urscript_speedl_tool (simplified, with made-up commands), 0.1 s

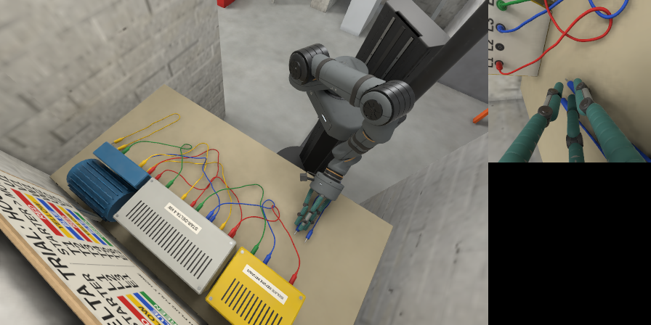R 231 809 151, -45 56 -69, -58 41 71, 24. Base. Camera 831, 2 90 45, 100 -3 0

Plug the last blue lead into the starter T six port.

speedl(in_tool([-0.006, 0.005, -0.001, 0.00, -0.05, 0.01]), a=5)
rq_move(228)
set_base([0.000, 0.000, 0.00])
